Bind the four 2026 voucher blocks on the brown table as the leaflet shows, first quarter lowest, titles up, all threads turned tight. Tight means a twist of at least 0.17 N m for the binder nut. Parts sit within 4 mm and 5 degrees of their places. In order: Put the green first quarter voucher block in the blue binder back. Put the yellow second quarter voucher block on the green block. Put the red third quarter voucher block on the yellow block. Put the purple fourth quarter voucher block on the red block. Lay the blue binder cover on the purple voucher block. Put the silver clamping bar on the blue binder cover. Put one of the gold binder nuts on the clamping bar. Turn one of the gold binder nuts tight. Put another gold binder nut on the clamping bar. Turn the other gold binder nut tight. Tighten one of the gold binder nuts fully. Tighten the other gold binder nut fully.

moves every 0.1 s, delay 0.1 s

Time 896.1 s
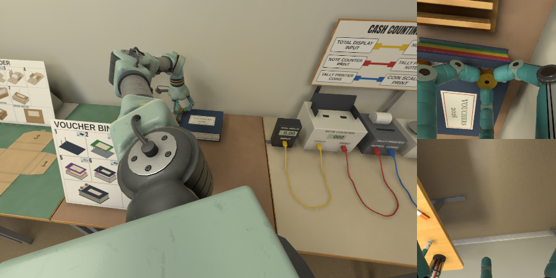C547 R608609081500600500571500571142t500399634i588551634m412550634e541534093 L464642429500600500458500591020t500519632i516491631m485492631e446558366 E572547

L500499500500575500500t500497498
L499499500500575500500i496503497m504502498
L500499500500575500500e501500500
L500499500500574500500t500497498i495504497m505502498
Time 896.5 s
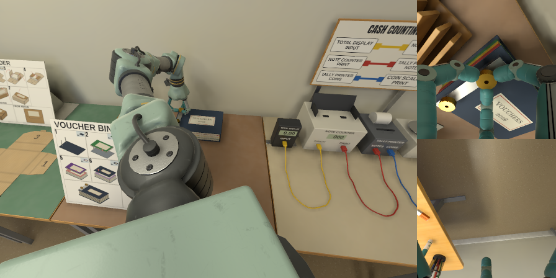C547 R608609081500600500571500571142t500399634i588551634m412550634e541534093 L464642429500600500540500592020t500518631i516491631m484491631e446558366 E572547

L500499499500574500500t500496498m506502497
L500499499500575500500i494505496
L500499499500575500500e500500500
L500499499500575500500t500497498
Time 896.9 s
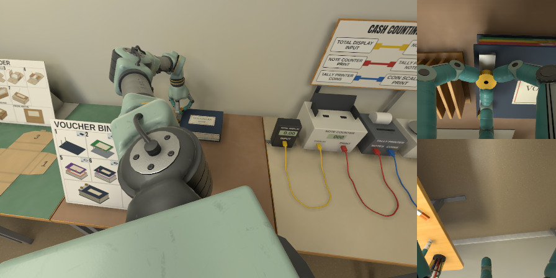C547 R608609081500600500571500571142t500399634i588551634m412550634e541534093 L464642429500600500595500532020t500518631i516491631m485491631e447557366 E572547

L499498499500575500500m505503497
L499499500500575500500i495504497
L500499500500575500500e500501499
L500499499500574500500
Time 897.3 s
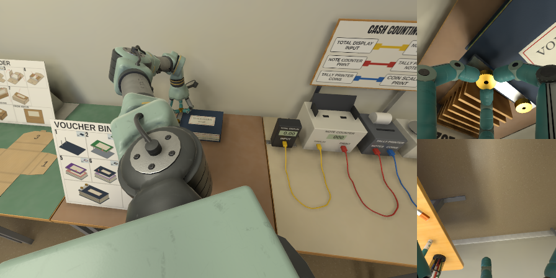C547 R608609081500600500571500571142t500399634i588551634m412550634e542534093 L464642429500600500587500450020t500518631i515491631m484491631e447557366 E572547

L500498499500571500500
L500498499500551500500
L500499499500529500500
hold
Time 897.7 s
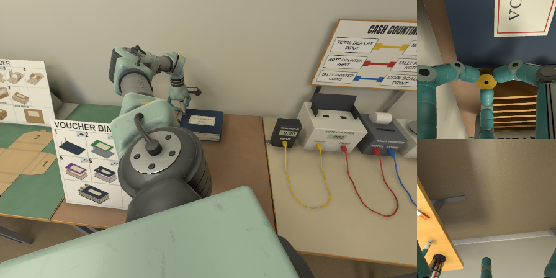C547 R608609081500600500571500571142t500399634i588551634m412550634e541534093 L464642429500600500533500405020t500518631i515491631m484492631e447557366 E572547

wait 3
L500498499t500499500i498502499m503501499
Lt500499500i499500500m501500500
Lt500502500i501499500m499499500
L499498499t500503500i503499500m498499500
Lt500504500i504499500m497499500
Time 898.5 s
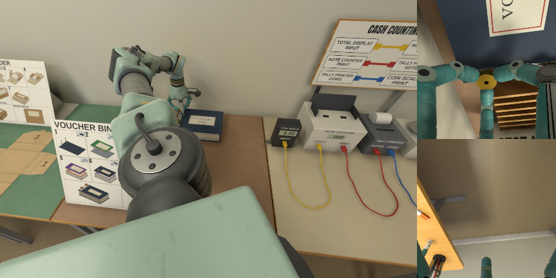C547 R608609081500600500571500571142t500399634i588551634m412550634e541534093 L464642429500600500527500404022t500518631i515490632m483491632e446557366 E572547

Lt500503500i503499500
hold
Lt500501500m499499500
L499499500500487500500t500501501i501499501
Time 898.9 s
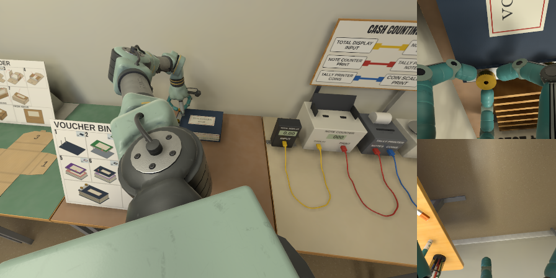C547 R608609081500600500571500571142t500399634i588551634m412550634e541534093 L464642429500600500528500404029t500522631i519489631m480490632e446557366 E572547

L499498500500465500500t500501501i502499501m499499500
L499497500500444500500t500501501m499499501e500502500
L499497500500432500500
L499498499500427500500
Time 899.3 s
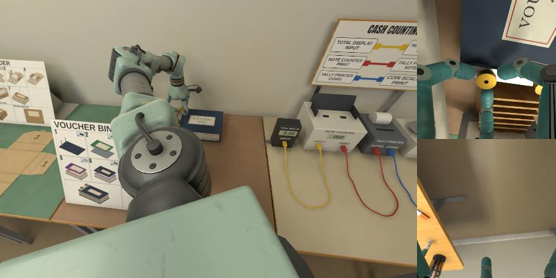C547 R608609081500600500571500571142t500399634i588551634m412550634e541533093 L464642429500600500562500422031t500524632i520488632m479489632e446557366 E572547

L499499499500426500500
L500499499500425500500e500501499
L500499500501425500500
L499499500501425500500
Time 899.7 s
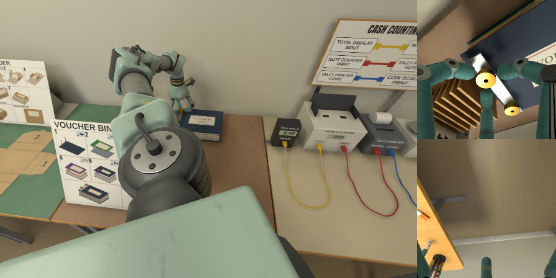C547 R608609081500600500571500571142t500399634i588551634m412550634e541534093 L464642429500600500600500494032t500524632i521488632m479488633e447557366 E572547

L499499500501426500500e498502498
L499499499500426499500
L500499499500426499500
L499499499500425500500e500503500
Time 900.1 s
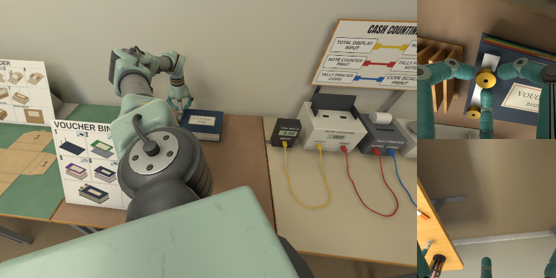C547 R608609081500600500571500571142t500399634i588551634m412550634e541534093 L464642429500600500571500570032t500524632i521488632m479488633e446558366 E572547

L499499500500425500500
L499499500500425500500
L499499499500426500500e499502499
L499498499500426500500
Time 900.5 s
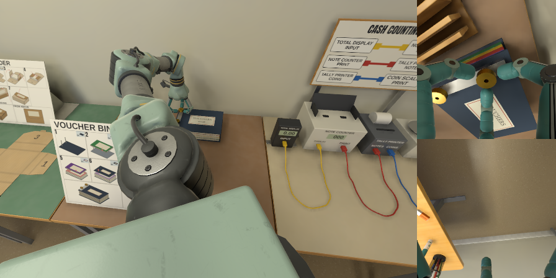C547 R608609081500600500571500571142t500399634i588551634m412550634e541534093 L464642429500600500495500600032t500524632i521488632m479488633e446558366 E572547

L500498499500426500500
L499498500500425500500e499503498
L499499500500425500500
L499499500500425500500
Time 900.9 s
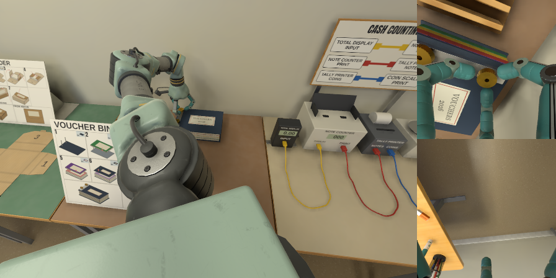C547 R608609081500600500571500571142t500399634i588551634m412550634e541534093 L464641429500600500423500563032t500524632i521488632m479488633e446559366 E572547

L499499499500426500500e498504498
L500499499500426500500
L499499499501426500500
L499499499500425500500
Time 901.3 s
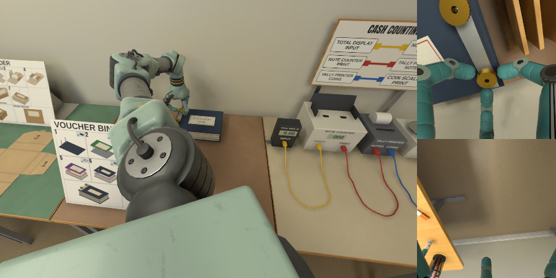C547 R608609081500600500571500571142t500399634i588551634m412550634e541534093 L464642429500600500401500485032t500524632i521488632m479488633e445560365 E572547

L499499500500425500500e500503499
L500500500500425500500
L500500500501426500500
L499501499500438500500e499504498
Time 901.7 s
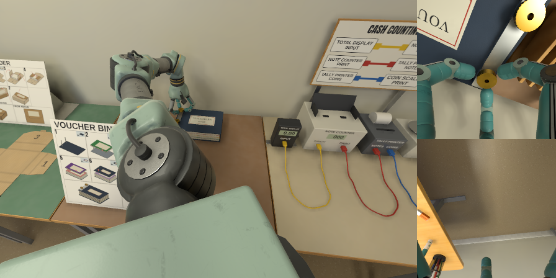C547 R608609081500600500571500571142t500399634i588551634m412550634e541534093 L464642429500600500446500416032t500524632i521488632m479488633e445561365 E572547

L499500499500461500500
L499499499500482500500
hold
hold
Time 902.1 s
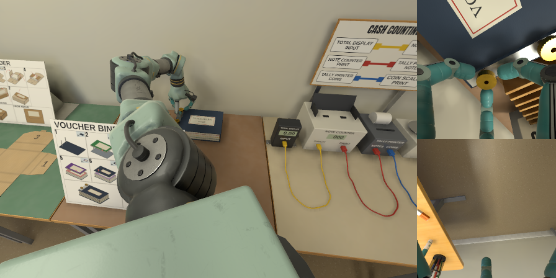C547 R608609081500600500571500571142t500399634i588551634m412550634e541534093 L464642429499600500487500401032t500524632i521488632m479488633e445562365 E572547

hold
L499500500500500499500t500495500i497502500m504502500
L499500500500504499500i496503500m505502500
L499500500500523499500m505502500
L500499500500546499500t500499499i498501499m503501498
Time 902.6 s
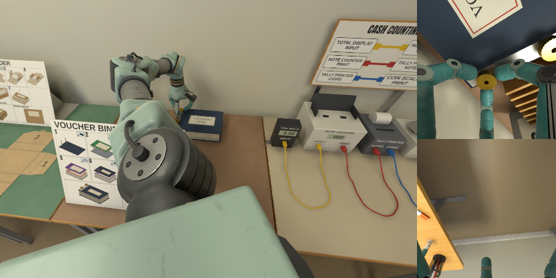C547 R608609081500600500571500571142t500399634i588551634m412550634e541534093 L464642429500600500486500401025t500520632i518490632m482490633e445562365 E572547

L499499500500564500500t500496497i493504496m507504495e501499500
L500499500501571500500t500493495i490506493m510506492
L500499500501574500500t500493496i490506493m511506493
L500498499501574500500t500493496
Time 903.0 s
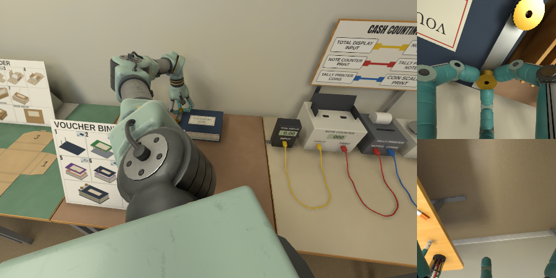C547 R608609081500600500571500571142t500399634i588551634m412550634e541534093 L464643429500600500427500432020t500518631i515491631m484492631e445561365 E572547

L499498499500575500500e501496500
L499498499500575500500t500494497i493506495m508503495
L499498499500575500500t500495497i494506496m508503496
L499498499500575500500i495505497m507502497e501499500
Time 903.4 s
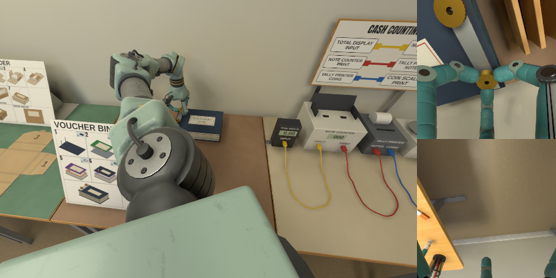C547 R608609081500600500571500571142t500399634i588551634m412550634e541534093 L464643429501600500400501509019t500518631i515490631m485492631e445560365 E572547

L499498499501574500500t500496498i495505497m506502497
L499498500501574500500i496504497m505501497
L499498500501575500500t500497499m505501498
L499498500500575500500i497504497m504501498e502498500
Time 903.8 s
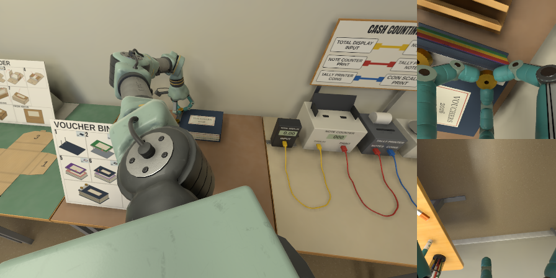C547 R608609081500600500571500571142t500399634i588551634m412550634e541534093 L464642429501600500440500580020t500518631i516491631m485492631e445560365 E572547

L499499500500575500500
L499499500500574500500t500498498i497504497m503501498
L499499500501575500500i498503498
L500499499501575500500e500499501
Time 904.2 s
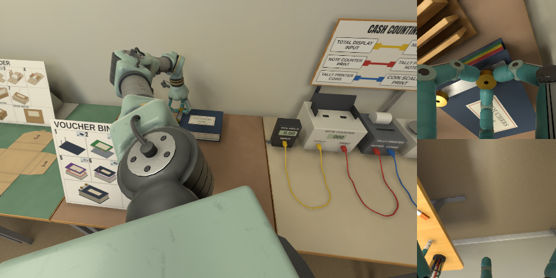C547 R608609081500600500571500571142t500399634i588551634m412550634e541534093 L464642429501600500520500598021t500518631i516491631m484491632e446559366 E572547

L500499499501575500500i497503498m505502498
L499499499500574500500t500497498i495503497m506502497
L499499500500574500500t500496498i494504496e501501500
L499499500500575500500
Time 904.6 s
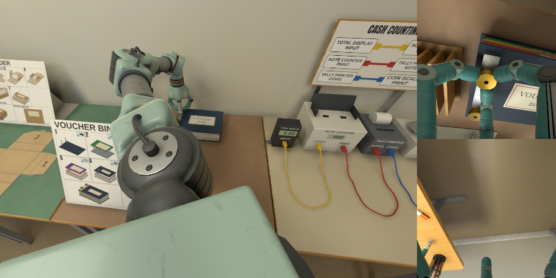C547 R608609081500600500571500571142t500399634i588551634m412550634e541534093 L464643429500600500586500550020t500518631i516492631m484491631e446558366 E572547

L500499500501575500500
L499498500501575500500i495503497
L500498500501575500500
L500499500500574500500t500497498e501500499
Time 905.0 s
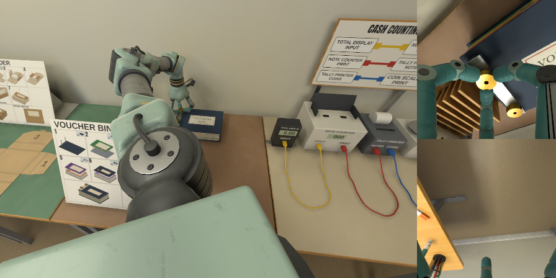C547 R608609081500600500571500571142t500399634i588551634m412550634e541533093 L464642429500600500595500469020t500518631i516491631m484491632e446558366 E572547

L500499500500575500500i496503497
L500499500500571500500
L499499500500551500500
L499498500500529500500
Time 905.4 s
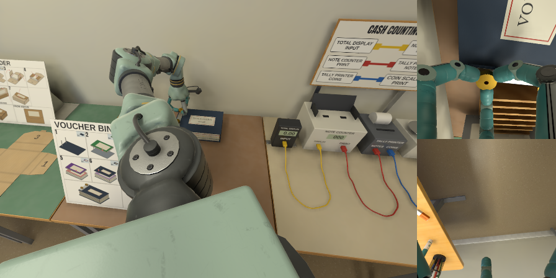C547 R608609081500600500571500571142t500399634i588551634m412550634e541534093 L464643429500600500542500409020t500518631i516491631m484491632e447558366 E572547

hold
Lt500499500i498502499m503501499
Lt500498499
Li497503498m504502498
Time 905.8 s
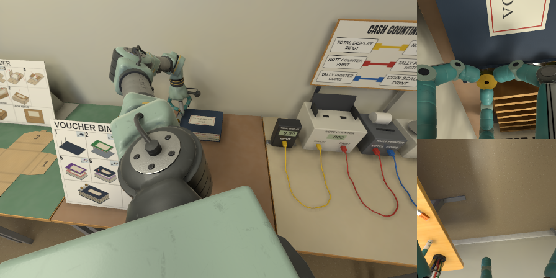C547 R608609081500600500571500571142t500399634i588551634m412550634e541534093 L464643429500600500527500404021t500519632i516492631m484491632e447557366 E572547

Lt500498499i498501499m502501499
Lt500500499i499500500m501500500
L500498499t500501500i501499500m499499500
Lt500503500i503499500m498498500
Lt500503500i503498500m497498500
Lt500503500i502499500
hold
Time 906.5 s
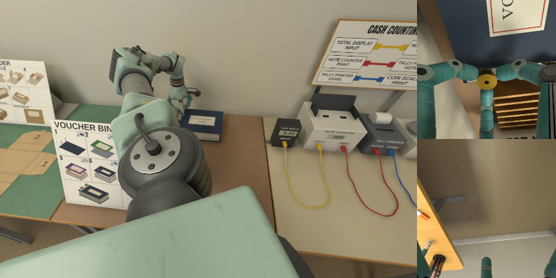C547 R608609081500600500571500571142t500399634i588551634m412550634e541534093 L464642429501600500527500404027t500522632i519490631m481490632e447557366 E572547

Li501499500m498499500
L499499500500487500500t500501501i502499501
L499498500500465500500t500501501e499502499
L499497500500443500500i501499501
L499498499500431500500
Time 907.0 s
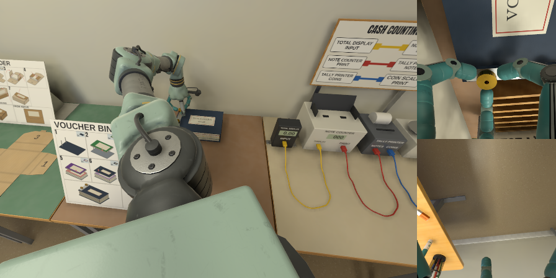C547 R608609081500600500571500571142t500399634i588551634m412550634e541534093 L464642429500600500539500408031t500524632i520489632m479488632e447557366 E572547

L499498499500427500500e498501498
L500499499500426500500
L500499499500426499500
L499499499500425500500e498503498
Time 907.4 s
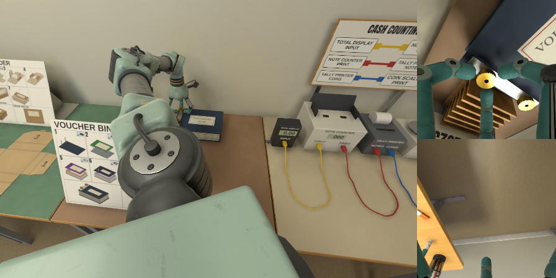C547 R608609081500600500571500571142t500399634i588551634m412550634e541533093 L464642429500600500593500463032t500524633i520488632m479488632e446558366 E572547

L499499500500425500500
L499499500500425500500
L499499500500426500500
L499498499500426499500e498502500
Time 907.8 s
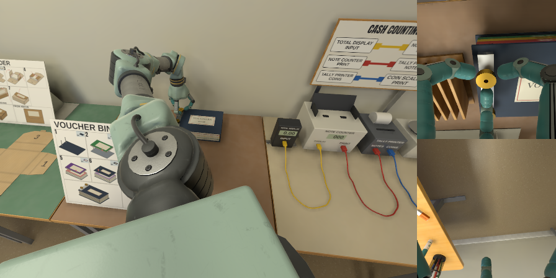C547 R608609081500600500571500571142t500399634i588551634m412550634e541534093 L464642429500600500590500545032t500524633i520488632m479488632e446558366 E572547

L500498499500425499500
L500499499500425499500
L499499500500425500500e500504500
L499499500499426500500
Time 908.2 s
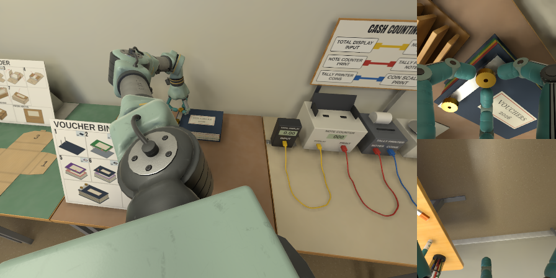C547 R608609081500600500571500571142t500399634i588551634m412550634e541533093 L464641429501600500526499596032t500524633i520488632m479488632e445558365 E572547

L499499500499425500500
L499499499499425500500
L499499499500425500500e498503499
L499498499500426500500
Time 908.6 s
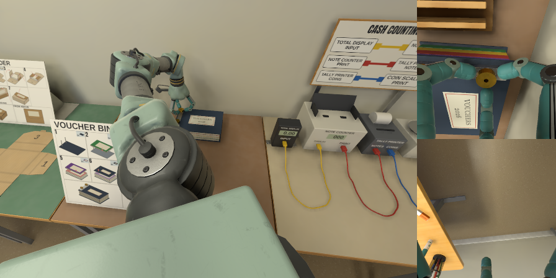C547 R608609081500600500571500571142t500399634i588551634m412550634e541534093 L464642429500600500446500584032t500524633i520488632m479488632e446559366 E572547

L499499499500426500500
L499499500500426500500e499504498
L500499500500425500500
L500499500500425500500
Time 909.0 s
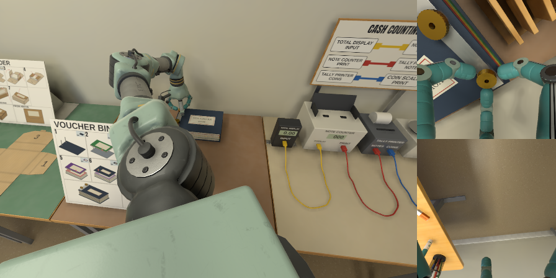C547 R608609081500600500571500571142t500399634i588551634m412550634e541533093 L464642429500600500401500516032t500524633i520488632m479488632e445560365 E572547

L500499499500425499500e498505499
L499499499500425499500
L499500499500425499500
L499500499499426500500
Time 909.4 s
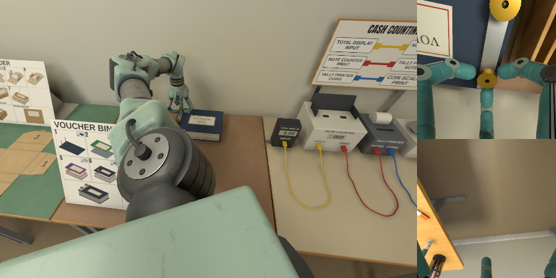C547 R608609081500600500571500571142t500399634i588551634m412550634e541534093 L464642429500600500423501437032t500524633i520488632m479488632e445561365 E572547

L499500500499438500500e502505500
L499500500500460500500
L499499500
hold
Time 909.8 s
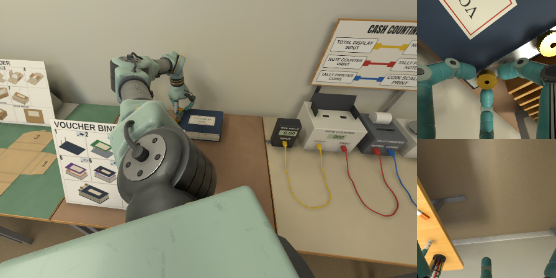C547 R608609081500600500571500571142t500399634i588551634m412550634e541534093 L464642429500600500484500401032t500524633i520488632m479488632e445562365 E572547

hold
hold
L500499499t500495500i497502500m504502500
L500500499499504500500i496502500
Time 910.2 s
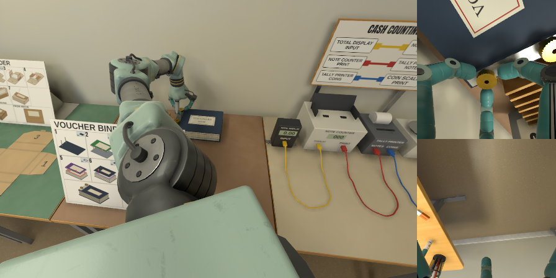C547 R608609081500600500571500571142t500399634i588551634m412550634e541534093 L464642429500600500489500401031t500524633i520488632m479488632e445563365 E572547

L500500499499524500500t500495500i496502500m504502500
L499499499500546500500t500499499i497502499m503501499
L499498500500564500500t500494496i491505494m509505494
L499498500500572500500t500490494i487508490m514508490
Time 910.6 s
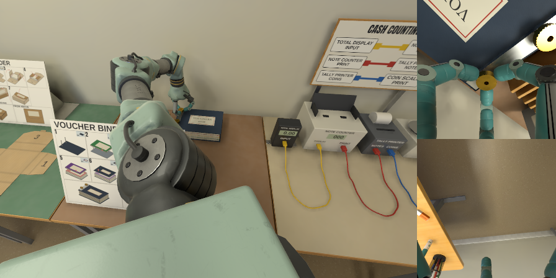C547 R608609081500600500571500571142t500399634i588551634m412550634e541534093 L464642429500600500460500408023t500519632i516491632m483490632e445562365 E572547

L500499500500574500500i487508490e502499501
L500498499500574500500t500493496i490506493m511506493
L500498499500574499500t500495497i492505495m508504495
L500498499500575499500t500496497i493504496m507503496
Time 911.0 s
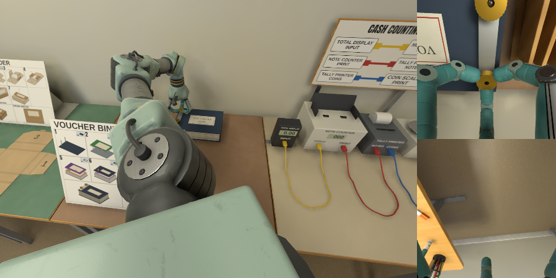C547 R608609081500600500571500571142t500399634i588551634m412550634e541533093 L464642429500600500406500467019t500517631i515491631m484492631e446561365 E572547

L500498499500575499500t500497498i495503497m506503497
L499498499500575500500t500497498i496502497m505502497e500498499
L499498499501575500500t500497499i496502498m504501498
L499498500501575500500i497502498
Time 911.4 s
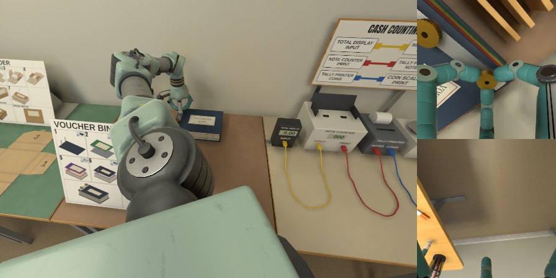C547 R608609081500600500571500571142t500399634i588551634m412550634e541534093 L464642429500600500413500549020t500518631i515491631m484492632e446560366 E572547

L499499499500575500500t500497499e501499501
L500499499500574500500m504501498
L500499499500574500500t500498499m503502498
L500498499500574500500
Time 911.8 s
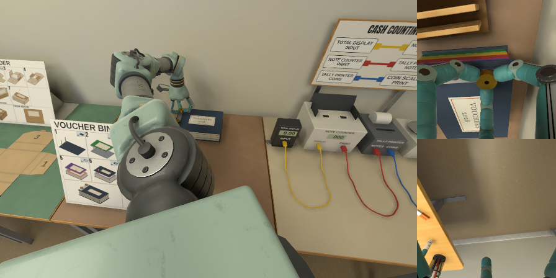C547 R608609081500600500571500571142t500399634i588551634m412550634e541534093 L464643429500600500478500598021t500518632i516491632m484491632e446559366 E572547

L500498499500575500500e500499500
L500498500500575500500m503501498
L500499500500575499500
L500499499500575499500
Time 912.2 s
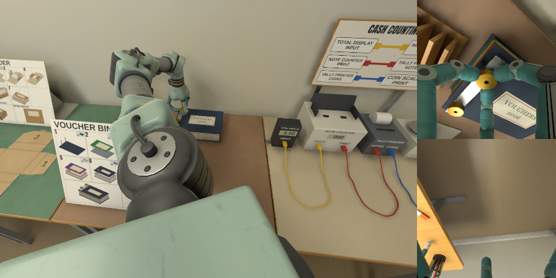C547 R608609081500600500571500571142t500399634i588551634m412550634e541534093 L464643429500600500558500582021t500519632i516491632m484491632e446559366 E572547

L500499499500575500500t500497498e500499499
L499498499500575500500m504502497
L499498499500575500500i496503497
L499498499500575500500i495504497e500499500
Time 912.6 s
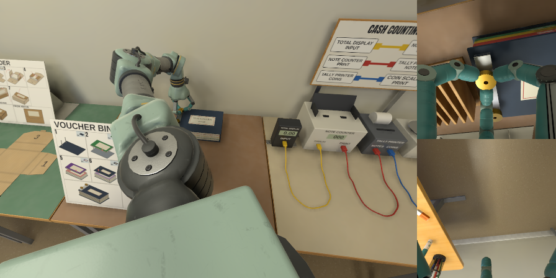C547 R608609081500600500571500571142t500399634i588551634m412550634e541534093 L464643429500600500599500511021t500518631i516491632m484491631e447558366 E572547

L499499499500574500500
L500498499500574499500m505503497
L500498499500574499500e500501500
L500498499500571500500
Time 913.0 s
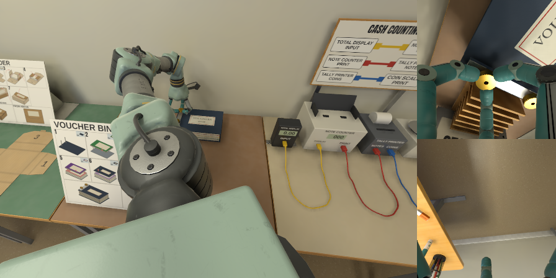C547 R608609081500600500571500571142t500399634i588551634m412550634e541534093 L464643429500600500575500433020t500518631i516491631m484491631e447557366 E572547

L499498499500552500500
hold
hold
hold
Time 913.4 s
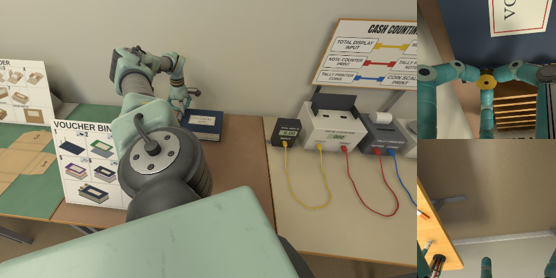C547 R608609081500600500571500571142t500399634i588551634m412550634e541533093 L464643429500600500529500404020t500518631i516491631m484491631e447557366 E572547

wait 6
L500497499t500499500i498502499m502501499
Lt500499500i499500500m501500500
Lt500502500i501499500m499499500
Lt500503499i503499499m498499499
Lt500504499i503499499m497498499
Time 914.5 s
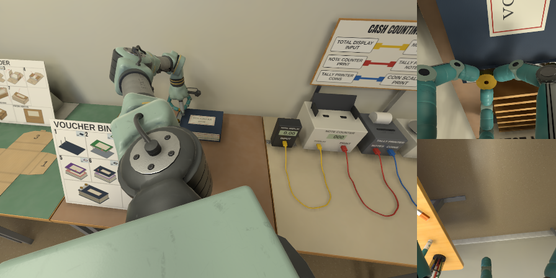C547 R608609081500600500571500571142t500399634i588551634m412550634e541533093 L464642429500600499528499404022t500519632i516490632m483490632e447557366 E572547

Lt500503500i503499500
hold
Lt500501501i502499501m499499501
L499498500500488500500t500501501i501499501
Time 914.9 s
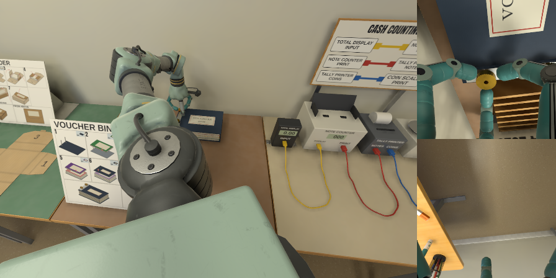C547 R608609081500600500571500571142t500399634i588551634m412550634e541533093 L464642429500600500528500404029t500523631i520489632m480489631e447557366 E572547

L499497500500466500500t500501501i501499501
L499497500500444500500m499500501e499503499
L499498499500431500500
L499498499501427500500
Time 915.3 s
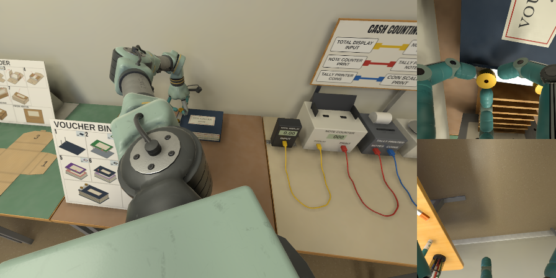C547 R608609081500600500571500571142t500399634i588551634m412550634e541534093 L464642429500600499562499422032t500524633i520488633m479488632e447557366 E572547

L499499499500426500500
L499499500500426500500e499500498
L500499500500426500500
L500499500500426500500e499503499
